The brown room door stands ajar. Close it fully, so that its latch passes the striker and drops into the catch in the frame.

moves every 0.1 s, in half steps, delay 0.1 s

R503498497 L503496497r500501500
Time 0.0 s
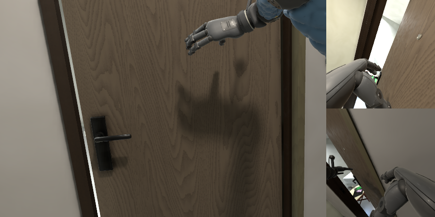C515 R645516494423554466458498591096t517487622i529606624m506607625r482607621e738541528 L532514500465553577593510535096t517513622i529394624m506393625r482393621e559485396

L500500497499502501500t500495502i499506501m500506500r501506500
L494504498497504503500t500489502i499511501m500512500r501512500e486516501
L484512500492508506500i499512501m500512500r501512500e474532496
L472520499486514509500t500489500i499512500m500512500r501512500e475538492
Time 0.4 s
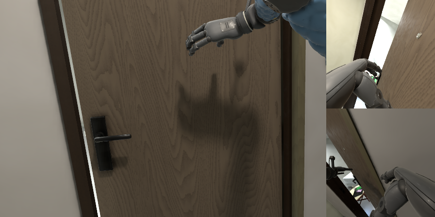C515 R645516494423554466458498591096t517487622i529606624m506607625r482607621e738541528 L530516500467555577594513531082t517503624i528405625m506404625r483404621e556489395

L463526499481518512500t500490500i500505500m500506500r500505500
L456530498478520515500t500495500i500504500m500505500r500505500
L453534499477522517500t500496500i500503500m500504500r500504500
L450536499477522517500t500496500m500502500
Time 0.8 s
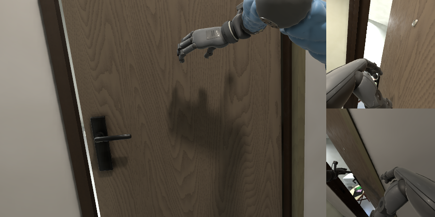C515 R645516494423554466458498591096t517487622i529606624m506607625r482607621e738541528 L520523500472563572595527513066t517495624i527412625m506412625r484412621e555494391

L449536497477522517500t500485500i499508500m500504500
L447534496477522517500t500499500i500501500m500501500
L447534496477522517500t500491500i500505500m500504500
L446536498477522517500t500506500i500497500m500499500
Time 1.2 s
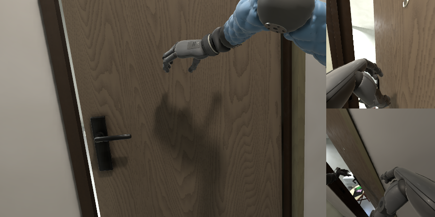C515 R645516494423554466458498591096t517487622i529606624m506607625r482607621e738541528 L508532500475572564591540490055t517487624i527417625m506414625r484413621e554495390

L446536498477522517500m500499500
L446536498477522517500
L445536496478522515500
L443536498478522515500
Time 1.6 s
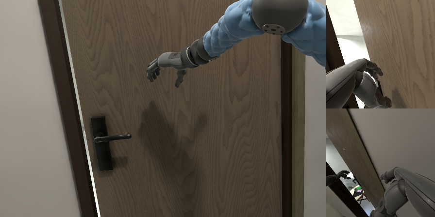C515 R645516494423554466458498591096t517487622i529606624m506607625r482607621e738541528 L497541500476579556583547470061t517492624i527414625m506414625r484413621e553496392

L443536498477522517500
L445536496477522517500e476516530
L445536496478522518500e473522530
L443536498478522518500e474518538
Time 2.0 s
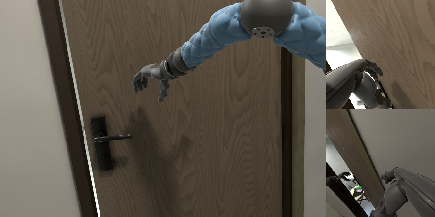C515 R645516494423554466458498591096t517487622i529606624m506607625r482607621e738541528 L483550499475585546570549448061t517492624i527414625m506414625r484413621e549497398

L443538498477522517500e477510550
L443538498477522517500
L446538500477522517500
L448538502477522517500
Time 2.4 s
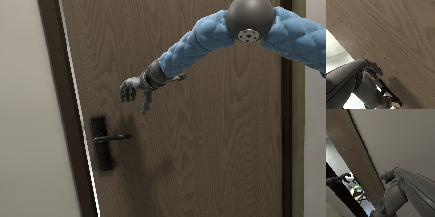C515 R645516494423554466458498591096t517487622i529606624m506607625r482607621e738541528 L468560499470589533550545426061t517492624i527414625m506414625r484413621e543499413

L451540502478522515500
L455542503477520517500e480530568
L465538504480518517500e484530560
R504498498 L479530506485516514500e487530548
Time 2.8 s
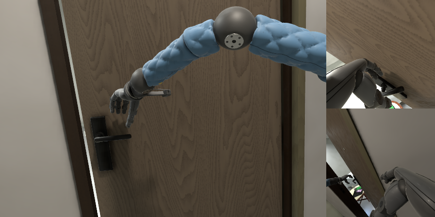C515 R645516494423554466458498591096t517487622i529606624m506607625r482607621e738541528 L459569500464590524534537414061t517492624i527414625m506414625r484413621e540503424

L489520504489512509500e494522534
L496510502493506505500e497512524
L501502501497504503500
hold
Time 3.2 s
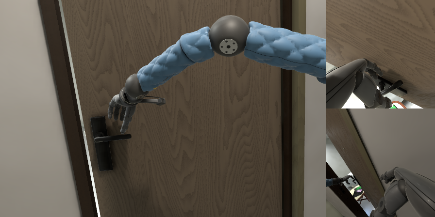C515 R645516494423554466458498591096t517487622i529606624m506607625r482607621e738541528 L456574501461590520525532409061t517492624i527414625m506414625r484413621e539507432

hold
hold
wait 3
L505492497
hold
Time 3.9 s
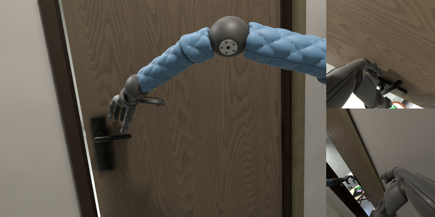C515 R645516494423554466458498591096t517487622i529606624m506607625r482607621e738541528 L456574501461590520525532408061t517492624i527414625m506414625r484413621e538508432

hold
L504496496
hold
L504496498t500499500i500502500m500503500r500503500
L503504505t500497500i500504500m500505500r500505500
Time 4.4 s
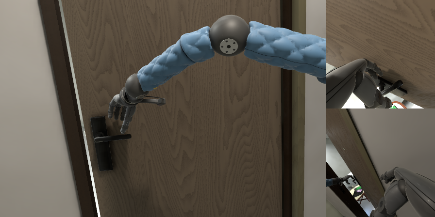C515 R645516494423554466458498591096t517487622i529606624m506607625r482607621e738541528 L456573501461590520525532408061t517492624i527414625m506414625r484414621e539507431

L501512511i500504500m500505500r500505500
L498524517t500497500i500505500m500505500r500505500
L497534521t500497500i500505500m500505500r500505500
L497540519i500505500m500505500r500505500
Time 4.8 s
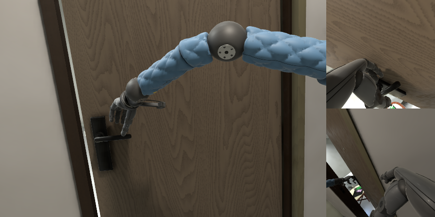C515 R645516494423554466458498591096t517487622i529606624m506607625r482607621e738541528 L455578504461590520525532408052t517489624i527420625m506420625r484420621e538511434

L495540514500498500500t500497500i500505500m500505500r500505500
L496534510t500496500i499505500m500505500r500505500
L498530506i499506500m500505500r500505500
L499522501t500495500i499506500m500505500r500505500
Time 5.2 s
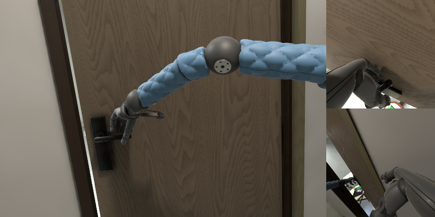C515 R645516494423554466458498591096t517487622i529606624m506607625r482607621e738541528 L453587508461590520526531409042t517485624i526426625m506426625r485426621e536519438

L500516500t500495500i499506500m500505500r500505500
L503510500t500494500i499506500m500505500r500505500
L503506497t500494500i499506500m500505500r500500499
L503504497t500494500i499506500m500505500r500499500
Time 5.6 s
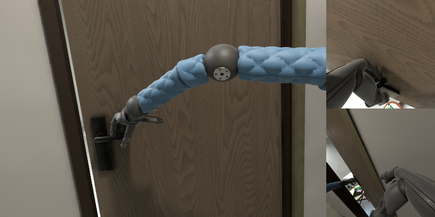C515 R645516494423554466458498591096t517487622i529606624m506607625r482607621e738541528 L453591508460590520525532409029t517479624i525434625m506433625r485430621e535524440

L503502497t500493500i499506500m500505500r500499500
Lt500494500i499507500m500505500
Lt500493500i499507500m500505500
Lt500493500i499507500m500505500
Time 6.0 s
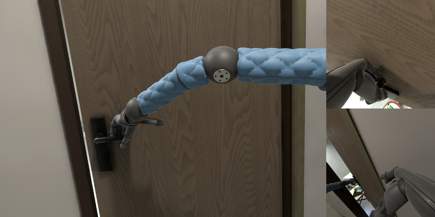C515 R645516494423554466458498591096t517487622i529606624m506607625r482607621e738541528 L452593508461590520526531409015t517472624i525442625m506439625r485429621e535525440

Lt499493499i499506499m500506499
Lt500499499m500506500
L504494498m500505500
L505492486t500497499m500499500
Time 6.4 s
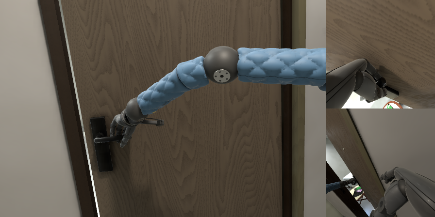C515 R645516494423554466458498591096t517487622i529606624m506607625r482607621e738541528 L452593508461590520526532409003t517468624i524449624m506447625r485429621e535525440

L508494473500498503500t501491498i500504499m500499499r500501500
L510496458500496503500t501485496i499508497m500503498r500503499
L514494445500496503500t502483494i499512495m500506497
L518494441500496503500
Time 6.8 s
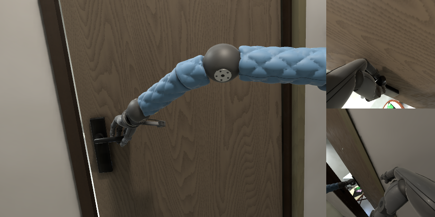C515 R645516495423554466458498591096t517487622i529606624m506607625r482607621e738541528 L453593503459589519526532409000t518459622i524447625m506444625r485428621e535523434

L518494446500496503500
L517494454499496501500
L517492456499496501500m500502499
L517492456500496503500r500501500
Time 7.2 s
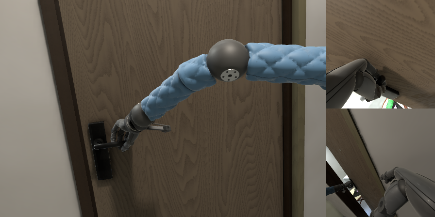C515 R645516494423554466458498591096t517487622i529606624m506607625r482607621e738541528 L457593491457589518529532410000t517459621i524449624m506447624r485431620e535519419

L521492452500494503500t502490496m500501499
L522492448t501494499i499507498
L524492446499496501500t501493498i499509497
L525492447500496503500t501494498i499508497m500501500
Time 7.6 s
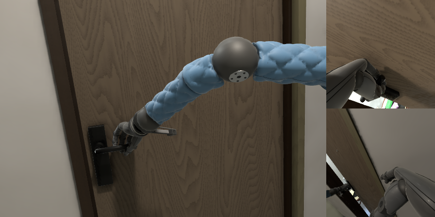C515 R645516494423554466458498591096t517487622i529606624m506607625r482607621e738541528 L460593480455588516532532411000t517459622i524448625m506447624r485431621e538518407

L525492450500496503500t501492497i499510496r500501500
L525494450500496503500t502489496i499510496
L528494450499496501500t502487495i499510495m500501499r500502500
L530494449499494501500
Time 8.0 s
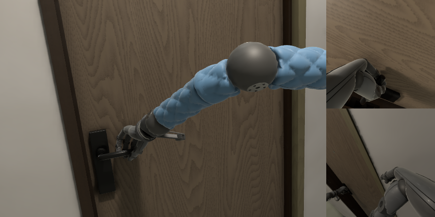C515 R645516494423554466458498591096t517487622i529606624m506607625r482607621e738541528 L465593469453587514534532412000t518458622i524448625m506447624r486432621e542522392

L530494451i499512495m500502499
L526494459501498501500r500502500
L522494469501498501500
L517492478500496500500
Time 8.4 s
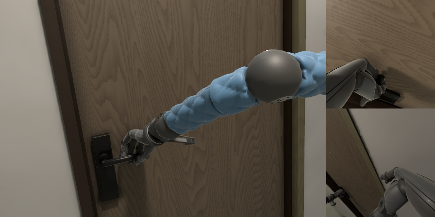C515 R645516494423554466458498591096t517487622i529606624m506607625r482607621e738541528 L470593460452587512536533413000t517458621i524448625m506448623r486435621e548526381

L512494487r500502500
L513494482500498500500i499513495
L514492481t502490496
Li499514495m500504498
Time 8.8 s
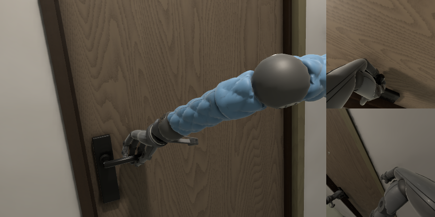C515 R644517495423554465458498591096t517487622i529606624m506607625r482607621e738541528 L471593459452587512538533413000t517456621i524445626m506446624r486433621e549526379

hold
hold
hold
L508494491500500503500
L504494498500502503500
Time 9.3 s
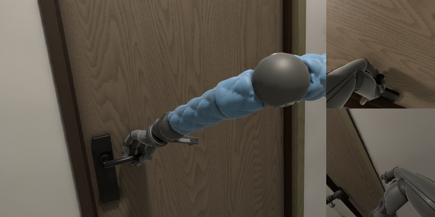C515 R645516495423554465458498591096t517487622i529606624m506607625r482607621e738541528 L471593459453587512538532413000t518455621i524443626m506445624r486433622e549526379

L500494503
L498494506501504501500
L496494507
L498494509t501489496i499512495m500502499
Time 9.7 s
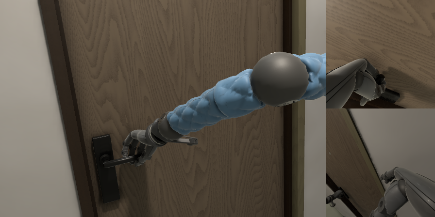C515 R645516494423554466458498591096t517487622i529606624m506607625r482607621e738541528 L470593460452587512537532413000t518457621i524447625m506448623r486435621e548525381

hold
L499494504i499510496m500500499r500502500
Lt501487495i499509497
Lm500499500
